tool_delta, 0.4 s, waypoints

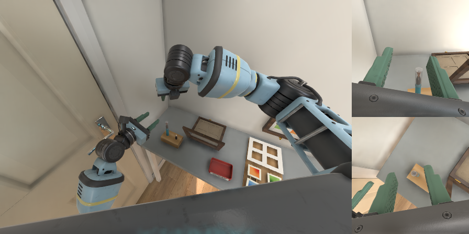R -31 298 420, -19 85 50, 96 4 29, 40. L -111 384 376, 53 12 84, 80 24 -55, 50. Base. Head -8 45. Camera 629, 0 71 71, 100 0 0

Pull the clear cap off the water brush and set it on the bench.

R434498610514487467500 L356550545478498476500 B500500500
